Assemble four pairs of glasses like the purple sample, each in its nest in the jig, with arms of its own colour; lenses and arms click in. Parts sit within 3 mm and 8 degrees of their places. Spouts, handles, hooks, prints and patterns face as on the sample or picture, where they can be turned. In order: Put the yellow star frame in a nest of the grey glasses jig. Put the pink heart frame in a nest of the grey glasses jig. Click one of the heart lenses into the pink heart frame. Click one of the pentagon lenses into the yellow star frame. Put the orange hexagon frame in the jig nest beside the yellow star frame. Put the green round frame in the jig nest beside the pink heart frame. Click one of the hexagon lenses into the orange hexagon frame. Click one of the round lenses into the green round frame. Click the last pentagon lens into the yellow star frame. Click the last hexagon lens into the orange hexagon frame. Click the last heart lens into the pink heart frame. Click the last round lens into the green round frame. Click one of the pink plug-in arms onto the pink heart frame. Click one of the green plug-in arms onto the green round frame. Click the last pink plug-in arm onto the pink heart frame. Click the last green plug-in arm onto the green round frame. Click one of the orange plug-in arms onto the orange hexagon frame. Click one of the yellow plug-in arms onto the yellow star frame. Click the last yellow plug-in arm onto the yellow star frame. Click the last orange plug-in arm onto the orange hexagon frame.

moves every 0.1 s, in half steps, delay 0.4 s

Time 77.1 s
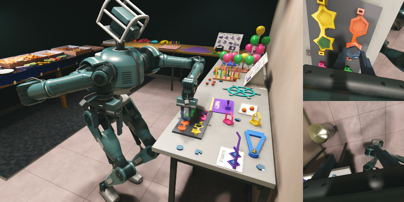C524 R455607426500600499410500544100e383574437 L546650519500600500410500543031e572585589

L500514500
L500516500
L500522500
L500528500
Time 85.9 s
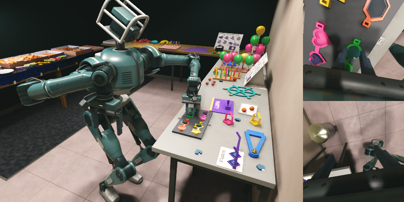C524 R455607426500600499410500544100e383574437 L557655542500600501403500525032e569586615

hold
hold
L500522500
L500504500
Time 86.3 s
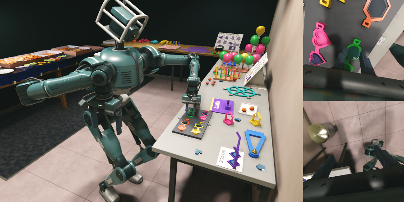C524 R454607426500600499410501544100e383574437 L557655542500600501403500525032e569586614

L500500500
L500500500500500500510
L500500500500500500508
hold
hold
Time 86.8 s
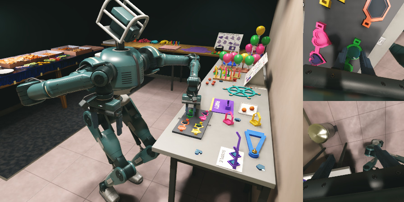C524 R455607426500600499410500544100e383574437 L557655542500600501403499525032e569586615

L500496500
L500482500
L504464502
L520448513
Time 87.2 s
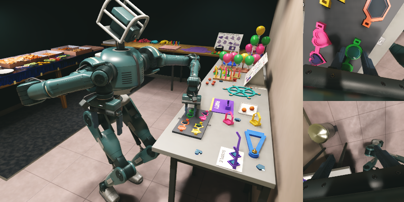C524 R455607426500600499410500544100e383574437 L557655542500600501403499525040e569586615

L540440527
L557444535
L563454541
L559464539
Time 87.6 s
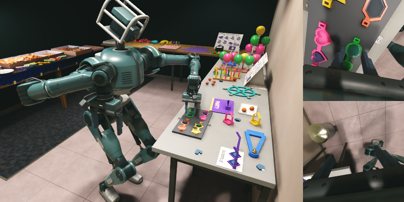C524 R455607426500600499410500544100e383574437 L558649542500600501403499525040e569584617

L550470532e489486528
L539476525e491488520
L529484520e494494513
L515492509e496498505
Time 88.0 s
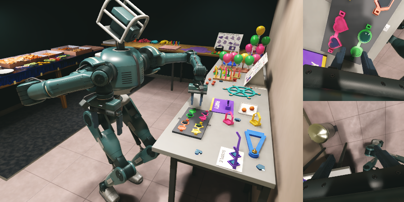C524 R455607426500600499410500544100e383574437 L570638550499600501403499525040e565580626

L507498503
hold
hold
hold
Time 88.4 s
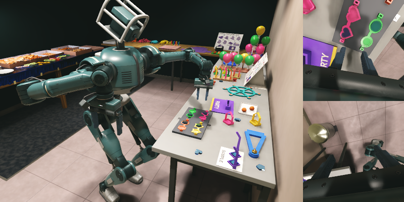C524 R455607426500600499410500544100e383574437 L578634555499600501403499525040e564578629

B501499494
B504498483
B507496470
B510495459
B512493448
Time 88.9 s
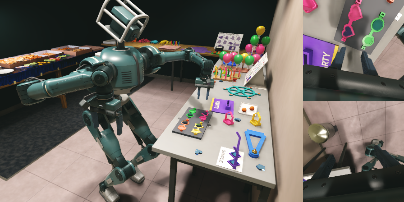C524 R454607426500600499410500544100e383573438 L578633555499600501403499526040e564578628

B513492440
B515491432
B516490427
B517490423
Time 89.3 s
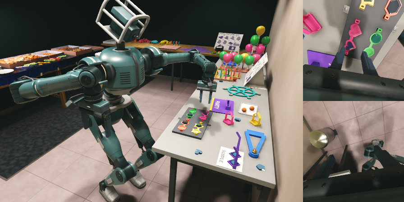C524 R438607422500600499417500556100e371574442 L578634532499600501408499539040e573578610

B517489422
B517489422
B517490424
B516491428
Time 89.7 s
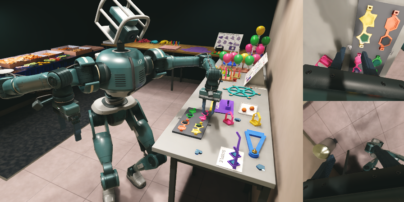C524 R414607419500600499429500571100e350574453 L573634501500600501417499555040e584578575

B514491435
B512492443
B510494453
B508496463
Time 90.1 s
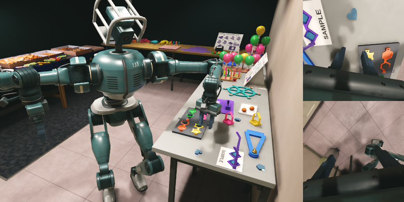C524 R387607422500600499447500585100e332574470 L560634466500600501432499573040e587578536

B506497475
B503498487
hold
hold
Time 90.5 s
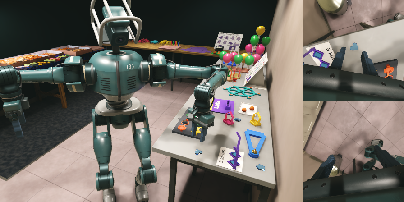C524 R369607428500600499460500592100e322574483 L547634446500600501443499582040e584578511

hold
hold
L503498501
L520488502
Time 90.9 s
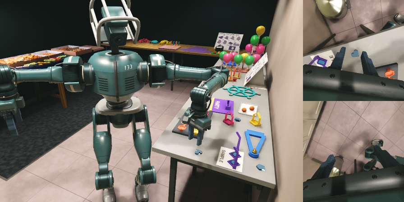C524 R366607429499600499462500593100e321574485 L544633443500600501445499583040e583578507

L541476505500496500500
L566462508500484500500
L586454510500466500504
L597454513500444500500
L603462511500426500500
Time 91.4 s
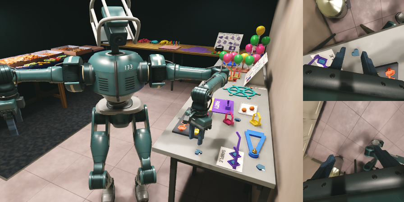C524 R366607429499600500462500593100e321574485 L547632443500600501445499583040e584578509

L609474505500420500500
L611488497502418499500
L607498479502418499500
L602504460499420498500
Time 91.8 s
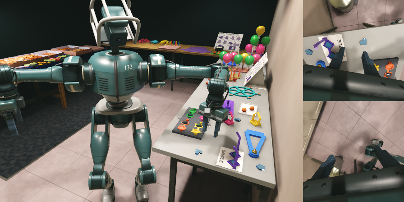C524 R366607429499600499462500593100e321574485 L566623446500600501422499562044e585577518

L598514449499420498500e490494445
L591530446501420497500e486492431
L579554449501418497500
L564576458499422498500
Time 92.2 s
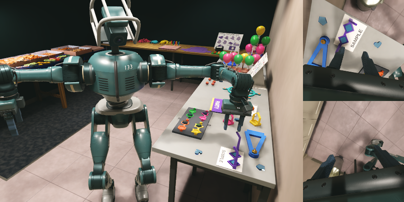C524 R366607429499600499462500593100e321574485 L589620444499600501400499505044e585577516

L548588468499436498500
L535584476499456498500
L523572484499476498500
L516556488
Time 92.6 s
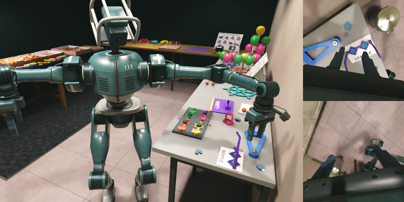C524 R366607429499600499462500593100e321573485 L609631433499600501418500442044e582578502

L507532493
hold
hold
hold
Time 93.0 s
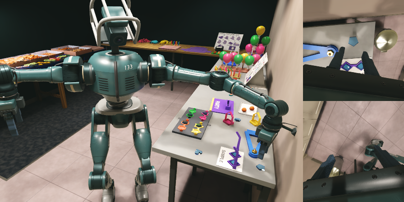C524 R366607429499600499462500593100e321573485 L615645430499600501433500426044e579583494

L501512497
L501526497
L499536498
L500536500
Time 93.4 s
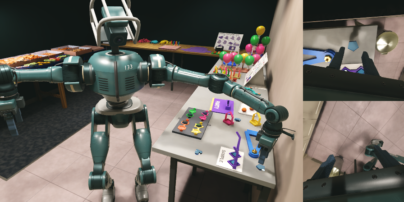C524 R366607429499600499462500593100e321573485 L615647430500600501432501426044e578584494

L500530500
L500524500
L500516500
L498510501
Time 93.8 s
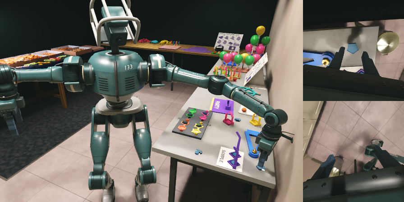C524 R366607429499600499462500593100e321573485 L615653429500600501432501426044e577587493

hold
L500500500
hold
L500500500502500499460
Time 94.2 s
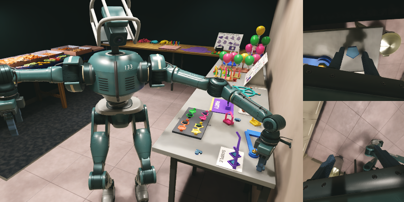C524 R366607429499600499462500593100e321573485 L615658429500600501432501426044e577588492

L500500500502500499460
L500500500500500500460
hold
hold
hold
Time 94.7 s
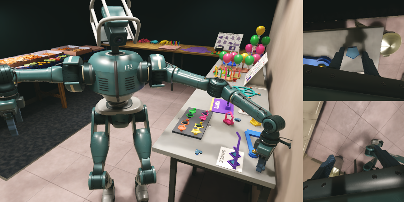C524 R366607429499600499462500593100e321573485 L615658429500600502432501426032e577588492

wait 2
L500476500
L499450498
L490422499500504500500
L479406501500508500500e515460524
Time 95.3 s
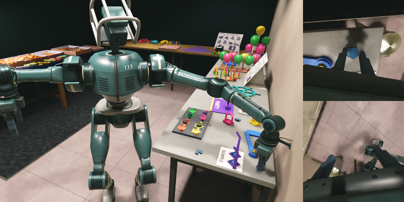C524 R366607429499600499462500593100e321573485 L615658429500600501432501426031e577588492

L471394502500518500500e515454528
L462398503500528500500
L441412503500534500500
L423428505501536502500
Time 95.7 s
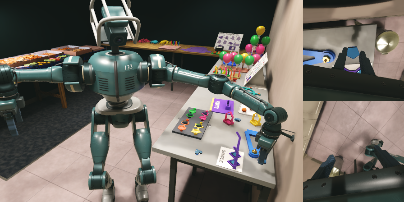C524 R366607429499600500462500593100e321573485 L613643429500600501430501428031e579582496

L405450507501538502500
L393470505501538502500
L388490506500536500500
L385502505501538502500e500496504
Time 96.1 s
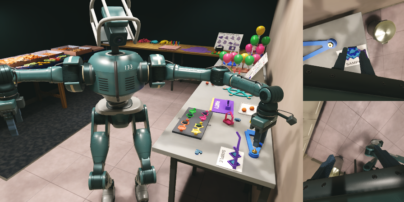C524 R366607429499600500462500593100e321574485 L601623430501600500415501447031e581576502

L388512506501536502500
L388520506501536502500
L391530506501536502500
L394538504501534502500
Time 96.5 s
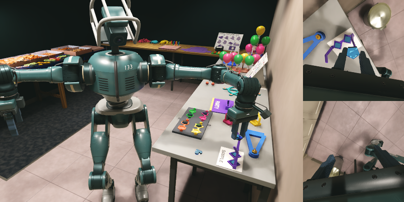C524 R366607429499600500462500593100e321574485 L578620430501600500404501472031e582575504

L409540505501526502500
L425538504500516500500
L445532503
L461524501498502501500
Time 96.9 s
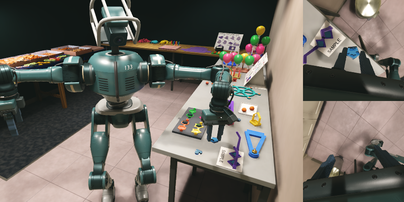C524 R366607429499600499462500593100e321574485 L555625431501600501400501498031e581577501

L478514502
hold
hold
hold
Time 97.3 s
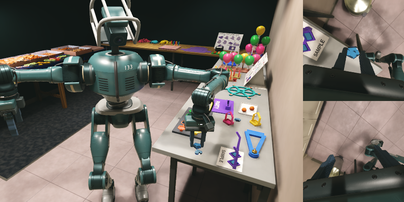C524 R366607429499600499462500593100e321574485 L542632432501600500400501505031e580579496

hold
B499500501
B495504504
B488510511
B478517519
B469524526
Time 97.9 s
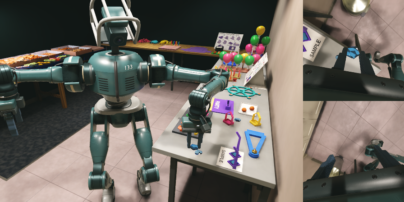C524 R367607429499600500462500593100e321574485 L541633432500600500400500505031e580579497

B463528530
B460531534
B457532536
B458532535
